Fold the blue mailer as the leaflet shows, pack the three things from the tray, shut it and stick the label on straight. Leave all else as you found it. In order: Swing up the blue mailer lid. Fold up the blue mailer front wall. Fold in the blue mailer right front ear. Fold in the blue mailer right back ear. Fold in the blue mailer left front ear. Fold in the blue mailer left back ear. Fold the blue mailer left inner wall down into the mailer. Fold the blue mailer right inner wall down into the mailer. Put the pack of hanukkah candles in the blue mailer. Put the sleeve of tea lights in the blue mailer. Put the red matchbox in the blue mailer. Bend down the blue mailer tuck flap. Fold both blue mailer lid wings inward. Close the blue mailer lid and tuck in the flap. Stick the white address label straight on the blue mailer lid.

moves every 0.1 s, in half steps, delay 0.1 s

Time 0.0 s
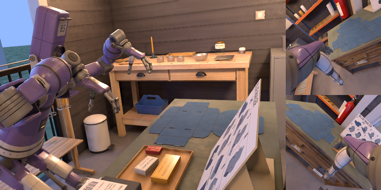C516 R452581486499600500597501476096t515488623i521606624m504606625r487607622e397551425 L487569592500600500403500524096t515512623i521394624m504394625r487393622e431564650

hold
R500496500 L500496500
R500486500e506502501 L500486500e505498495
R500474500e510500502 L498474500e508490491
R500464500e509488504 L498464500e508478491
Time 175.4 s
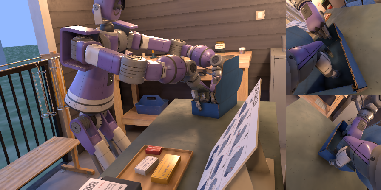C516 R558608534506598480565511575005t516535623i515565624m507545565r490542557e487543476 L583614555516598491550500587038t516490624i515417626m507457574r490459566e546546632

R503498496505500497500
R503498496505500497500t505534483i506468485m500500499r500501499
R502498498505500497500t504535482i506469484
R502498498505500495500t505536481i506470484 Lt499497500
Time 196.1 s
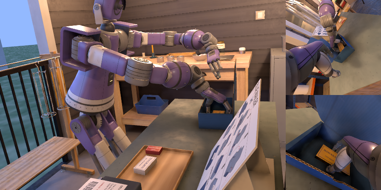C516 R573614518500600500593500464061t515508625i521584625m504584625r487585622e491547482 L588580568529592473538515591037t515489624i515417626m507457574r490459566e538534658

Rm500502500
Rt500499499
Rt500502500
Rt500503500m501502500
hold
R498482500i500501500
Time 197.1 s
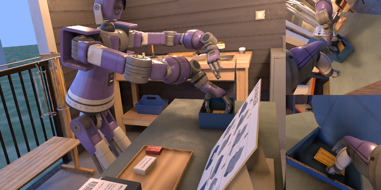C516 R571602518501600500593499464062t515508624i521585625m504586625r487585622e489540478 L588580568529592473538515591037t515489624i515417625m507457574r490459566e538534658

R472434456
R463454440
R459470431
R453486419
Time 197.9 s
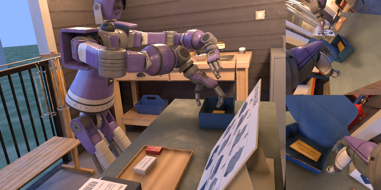C516 R554589489501600500593499464062t515508624i521586625m504585625r487585622e464532458 L588581568529592473538515591037t515489624i515417626m507457574r490459566e538534658

R436500420500506500500
R427504424500506500500
R420506429500506500500
R417506435500506502500
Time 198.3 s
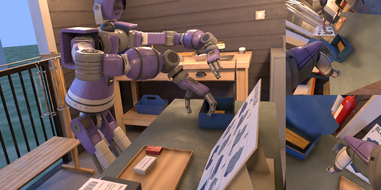C516 R540589473500600500592500461062t515508624i521586625m504585625r487585622e446531452 L588580568529592473538515591037t515489624i515417626m507457574r490459566e538534658

R414508440500508502500
R412508442500510500500
R412508442500510500500
R413508444500510502500
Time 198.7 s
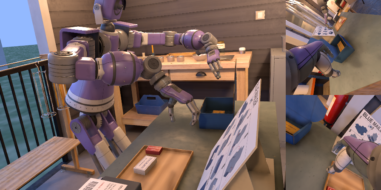C516 R522591460500600500589500455062t515508624i521586625m504585625r487585622e425530451 L588580568529592473538515591037t515489624i515417626m507457574r490459566e538534658

R411508444500510502500
R413510446502510500500
R413510444502510500500
R411508444500510500500
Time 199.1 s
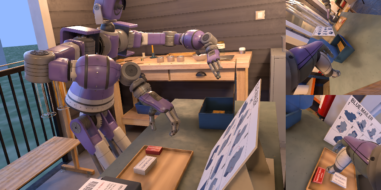C516 R504593448500600500586500449062t515508624i521586625m504585625r487585622e407526455 L588580568529592473538515591037t515489624i515417626m507457574r490459566e538534658

R413508444500510500500
R429506455500510500500
R467502479
R493502495
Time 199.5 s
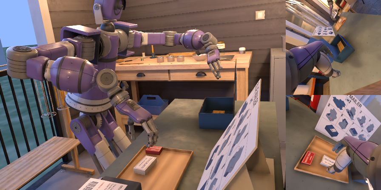C516 R488594438501600500582500443062t515508624i521586625m504585625r487585622e396523460 L588580568529592473538515591037t515489624i515417626m507457574r490459566e538534658

R500502498500500502500
hold
hold
R509526496500494500500t500503500i500499500r500499500
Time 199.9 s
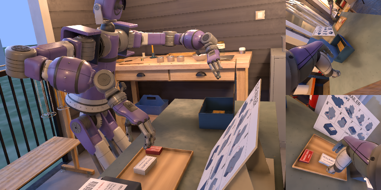C516 R488594438500600500582500443062t515508624i521586625m504585625r487585622e396523459 L588580568529592473538515591037t515489624i515417626m507457574r490459566e538534658

R516552489500488500500t500508500i500496500m500498500
R516566489500488500500t500503500i500499500m500499500
R512564492500492500500t500499500i500499500m500498500r500499500
R507560497500496500500
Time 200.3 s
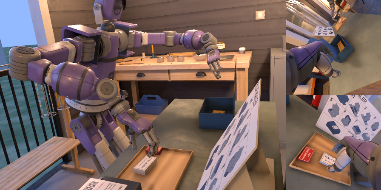C516 R490605436500600500586500449055t515513624i521583625m504584625r487584622e402526457 L588580568529592473538515591037t515489624i515417626m507457574r490459566e538534658

R502548498
R500530500
hold
hold
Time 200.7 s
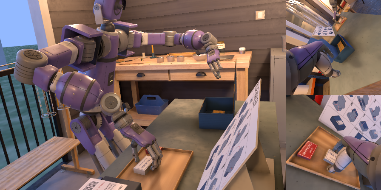C516 R491613436500600500586500450057t515511624i521583625m504583625r487584622e405528456 L588580568529592473538515591037t515489624i515417626m507457574r490459566e538534658

Rt500503500i500497500m500497500r500497500
Rt500506500i500495500m500495500r500495500
Rr500495500
Rt500505500i500495500m500495500r500495500
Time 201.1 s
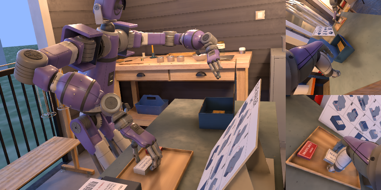C516 R491613436500600500586500450049t515515624i521580625m504579625r487580622e405528456 L588580568529592473538515591037t515489624i515417626m507457574r490459566e538534658

Rt500504500i500495500m500495500r500495500
Ri500495500m500495500r500495500
Rt500503500i500495500m500495500r500495500
Rt500503500i500495500m500495500r500495500
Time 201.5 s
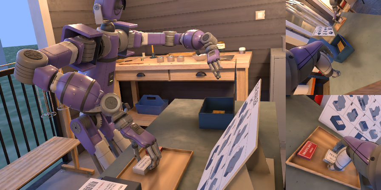C516 R491613436500600500586500449041t515518624i521575626m504574625r487573622e405528456 L588580568529592473538515591037t515489624i515417626m507457574r490459566e538534658

Rt500499500i500495500m500501500r500495500
Ri500494500r501500500
Rt500502500i500498500m500499500r500499500
Rt500509499i500497499m500496499
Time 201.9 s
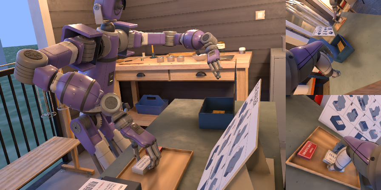C516 R491613436500600500586500449041t515516624i521571626m504574625r488571622e405528456 L588580568529592473538515591037t515489624i515417625m507457574r490459566e538534658

Rt501514498i499495498m500495499r500498499
Rt501515498i499494499m500496499
Ri500493499m500496499r500498499
Rt500513498
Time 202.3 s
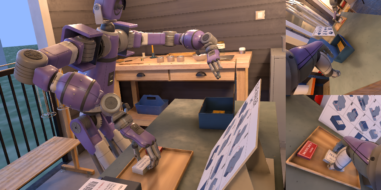C516 R491613436500600500586500449037t516519624i521572625m504571625r487571621e405528456 L588580568529592473538515591037t515489624i515417626m507457574r490459566e538534658

Rm500495499
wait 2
R493464503
R488428508
R493410515500498500500
R506416524500496500500
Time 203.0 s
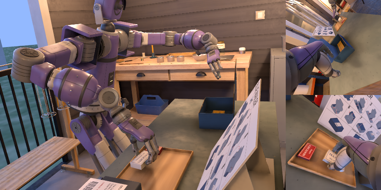C516 R489603437500600500586500449037t516519624i521572626m504571625r487571621e399524458 L588580568529592473538515591037t515489624i515417626m507457574r490459566e538534658

R530432532500496500500
R553450543500496500500
R572474549500494500500
R582488551500494500500
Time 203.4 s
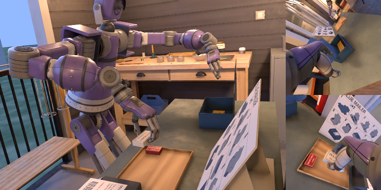C516 R497590444500600500588500452037t516519624i521572626m504571625r487571621e404525456 L588580568529592473538515591037t515489624i515417626m507457574r490459566e538534658

R589496554500494500500
R593498557500494500500
R593500557500492500500e595524484
R595500557500492500500e602518490
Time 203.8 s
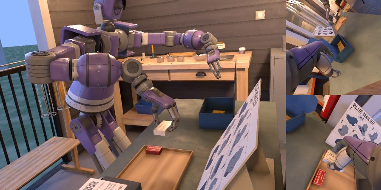C516 R515590456499600500590501456037t516519624i521572626m504571625r487571621e422531452 L588580568529592473538515591037t515489624i515417626m507457574r490459566e538534658

R595500557500492498500e602518498
R593500557500494498500e599518503
R588500560500494500500e600516512
R585502566498496500500e600514518
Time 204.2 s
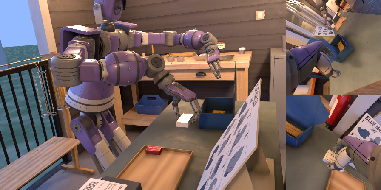C516 R535590468500600501592500461037t516519624i521572626m504571625r487571621e444534452 L588581568529592473538515591037t515489624i515417626m507457574r490459566e538534658

R583498574498496498500t499513498m500496499r501499500
R576502580500496500500
R564500586
R557502593500498498500
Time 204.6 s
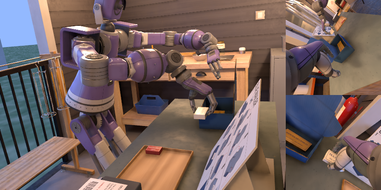C516 R551590484499600500593501464037t515519624i521571625m504571625r488571621e463537458 L588580568529592473538515591037t515489624i515417626m507457574r490459566e538534658

R553502594e579506542
R550502596
R550500596
R550502598
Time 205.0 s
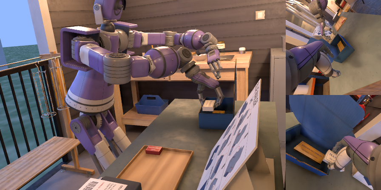C516 R562590504500600500593500464037t515519624i521571625m504571625r488571621e480539469 L588580568529592473538515591037t515489624i515417626m507457574r490459566e538534658

R548502595e572504567
R546502589e564498568
R530500557
R512500523
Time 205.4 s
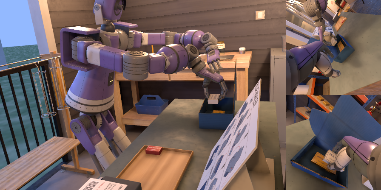C516 R572591523500600500593500464037t515519624i521571625m504571625r488571621e492540482 L588580568529592473538515591037t515489624i515417626m507457574r490459566e538534658

hold
hold
hold
hold
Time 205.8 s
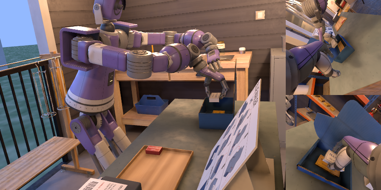C516 R573591524500600500593500464037t515519624i521571625m504571625r488571621e493540482 L588580568529592473538515591037t515489624i515417626m507457574r490459566e538534658

R502528498500498500500
R507554497
R506568499
R504560501
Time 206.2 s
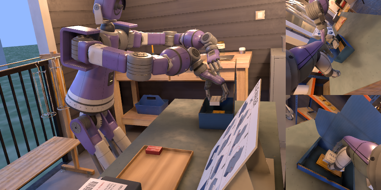C516 R573598524500600500594500465037t515519624i521571625m504571625r488571621e492545483 L588580568529592473538515591037t515489624i515417626m507457574r490459566e538534658

R500554500
R500546500
R500530500
hold
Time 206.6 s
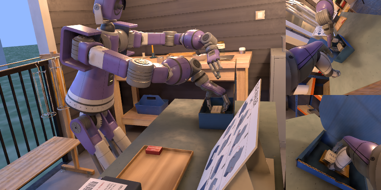C516 R574609524500600500594500465037t515519624i521571625m504571625r488571621e492550485 L588580568529592473538515591037t515489624i515417626m507457574r490459566e538534658

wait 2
Rt500507499i500496499m500498499r500499500
Rt501500500i500499500m500499500r500499500
Rt500499500i500501500m500501500r500501500
Rt500499500i500502500m500502500r500502500
Rt500499500i500503500m500503500r500503500
Rt500498500i500504500m500503500r500503500
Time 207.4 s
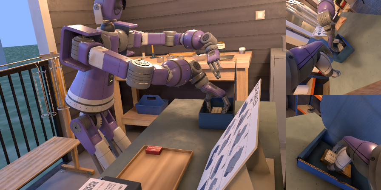C516 R574609524500600500594500465042t515517625i521573625m504574625r488574622e492550485 L588580568529592473538515591037t515489624i515417626m507457574r490459566e538534658

Rt500495500i500509500m500506500r500507500
Rt500496500i500509500m500506500
Rt500498500m500506500
Ri500501500
Rt500501500i500498500m500501500
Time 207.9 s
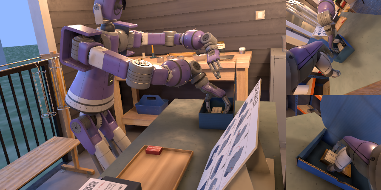C516 R574609524500600500594500465053t515513625i521582625m504581625r488580622e492550485 L588580568529592473538515591037t515489624i515417626m507457574r490459566e538534658

Rm500499500
hold
hold
R496462497t500494500i500506500m500505500r500506500e502474488
R489428492t500490500i500510500m500510500r500510500e499456475
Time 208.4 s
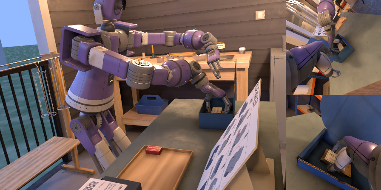C516 R573607524500600500594500465053t515513625i521581625m504581625r488582622e492548484 L588581568529592473538515591037t515489624i515417626m507457574r490459566e538534658

R480416476
R471428462
R467446442
R459464429
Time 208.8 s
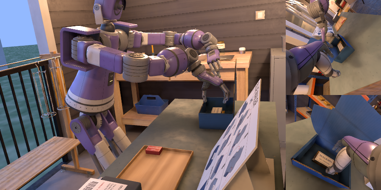C516 R568592516501600500594500465071t515504625i521590625m504590625r488590622e487540475 L588580568529592473538515591037t515489624i515417626m507457574r490459566e538534658

R453482417500500502500
R450492411e430484443
R448496404e421484444
R447498406e420488452
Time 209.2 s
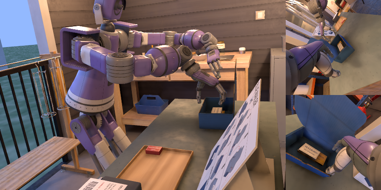C516 R558589498500600500594500465071t515504625i521590625m504590625r488590622e472537463 L588580568529592473538515591037t515489624i515417626m507457574r490459566e538534658

R441502409e415492457
R433502415e410490462
R423506424500502500500e405490465
R415506434e401488472
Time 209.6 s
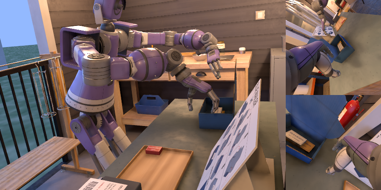C516 R544589479500600500594500465071t515504625i521590625m504590625r488590622e453535454 L588580568529592473538515591037t515489624i515417626m507457574r490459566e538534658

R407508447500502502500
R400506458
R395512465502502502500
R394510469502504500500
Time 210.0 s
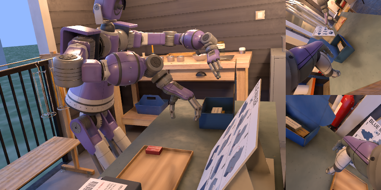C516 R524591470500600500593500464071t515504625i521590625m504590625r488590622e431533451 L588580568529592473538515591037t515489624i515417626m507457574r490459566e538534658

R392512468
R394512469500504500500
R394512469
R401510472500502502500
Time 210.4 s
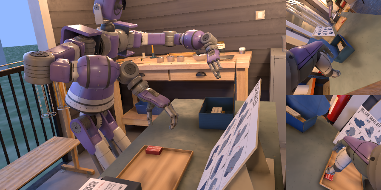C516 R501593463501600500592499461071t515504625i521590625m504590625r488590622e407527455 L588580568529592473538515591037t515489624i515417626m507457574r490459566e538534658

R438506484
hold
hold
hold
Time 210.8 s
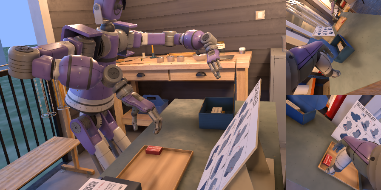C516 R493594461500600500592500461071t515504625i521590625m504590625r488590622e400524458 L588580568529592473538515591037t515489624i515417626m507457574r490459566e538534658

R500500500
hold
R505514495t500502500i500498500m500499500r500499500
R517538487500498500500t501507500i499496500m500498500
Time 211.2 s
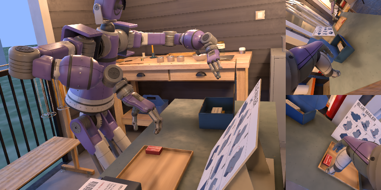C516 R494595460500600500592500461070t515504625i521590625m504590625r488590622e400524457 L588580568529592473538515591037t515489624i515417626m507457574r490459566e538534658

R522558484500496500500t500502500i500498500m500499500
R519564485500496500500t500499500i500501500
R512564490
R505556495i500501500
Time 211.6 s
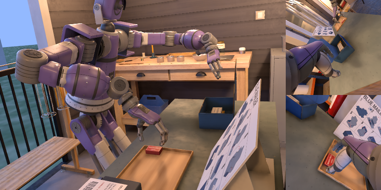C516 R498608458500600500593500463067t515506625i521588625m504589625r488589622e407529455 L588580568529592473538515591037t515489624i515417626m507457574r490459566e538534658

R500540498
R500520500
hold
hold
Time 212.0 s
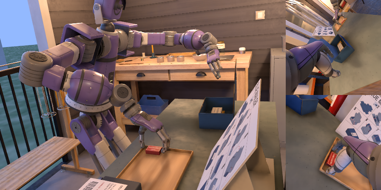C516 R498611458499600500593501463069t513504624i521589625m504589625r488589622e409530454 L588580569529592473538515591037t515489624i515417626m507457574r490459566e538534658

Rt502502500
Rt502506500i500495500m500495500r500495500
hold
Rt501507501i500495500m500495500r500495500
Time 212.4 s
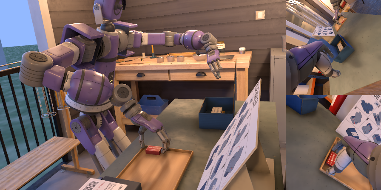C516 R498611458498600501593502463065t514505624i521585625m504585625r488585622e409530454 L588580569529592473538515591037t515489624i515417626m507457574r490459566e538534657

Rt501507501i500495500m500495500r499495500
Ri500495500m500495500r499495500
Ri500495500m500495500r500495500
Ri500495500m500495500r500495500
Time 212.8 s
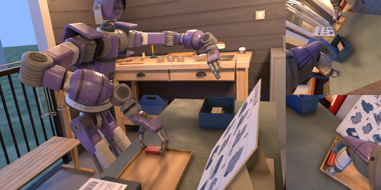C516 R498611458498600501593502463058t513505624i521579625m504579625r487580622e409530454 L588580569529592473538515591037t515489624i515417626m507457574r490459566e538534658

Ri500495500m500495500r500495500
Ri500495500m500495500r500495500
Rt502502500i500495500m500495500r500495500
Ri500495500m500495500r500495500
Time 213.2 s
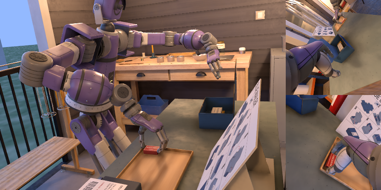C516 R498611458498600501593502463052t513505624i521573625m504573625r487573622e409530454 L588580569529592473538515591037t515489624i515417626m507457574r490459566e538534658

Ri500495500m500495500r500495500
Ri500495500m500495500r500495500
Rt502507501i500499500m500500499r500495500
Rt502512500i500497499m500500499r500497500
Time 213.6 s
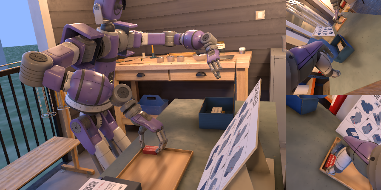C516 R498611458498600501593502463050t514504624i521569626m504570625r487568622e409530454 L588580569529592473538515591037t515489624i515417626m507457574r490459566e538534658

Rt502518500i500494498m500498499
Rr500497499
Rt502519499i500493498m500496499
hold
hold
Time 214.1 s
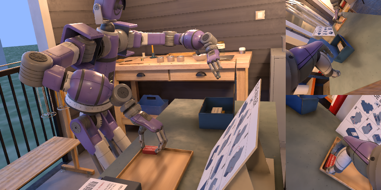C516 R498611458498600501593502463047t514506624i521568625m504569625r487567622e409530454 L588580569529592473538515591037t515489624i515417626m507457574r490459566e538534658

R501508496
R503502495
R509502494
R516502493
R513502494
hold
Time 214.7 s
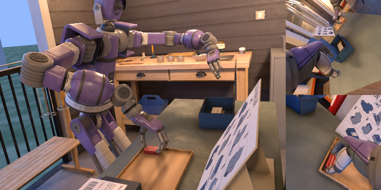C516 R500611457499600500593501463047t515506624i522569625m504569625r487567622e410531454 L588580568529592473538515591037t515489624i515417626m507457574r490459566e538534658

hold
hold
R491502502t500513500i499495499m500498500r501498500
R487502504t500504500i500498500m500499500r500499500
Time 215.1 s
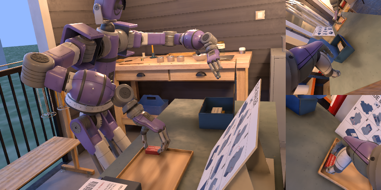C516 R500611457499600500593501463047t515506624i521569625m504569625r487567622e410531454 L588580568529592473538515591037t515489624i515417626m507457574r490459566e538534658

R485502505t500499500i501500500m500500499r500501500
R489504504t500498500i500501500m500501500
R494508501t500498500i500502500m500502500r500502500
R496512499t500497500i500502500m500502500r500503500
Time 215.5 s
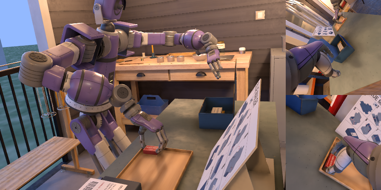C516 R498611457500600500593500463050t515506624i522571625m504571625r487569622e409530454 L588580568529592473538515591037t515489624i515417626m507457574r490459566e538534658

Rt500494500i500507500m500507500r500507500
Ri500512500m500513500r500513500
Ri499512500r500513500
Rt500498500i499508500
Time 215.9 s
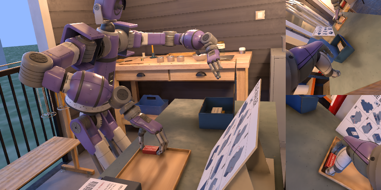C516 R498613457500600500593500463065t515501624i522580625m504581625r487579622e409530454 L588580568529592473538515591037t515489624i515417626m507457574r490459566e538534658

Rt500504500i500496500m500496500r501495499
R502500500t500507500i500495500m500495500r501495500
R504500499t500507500i500495500m500495500r500495500
Rt500507500i500495500m500495500r500495500
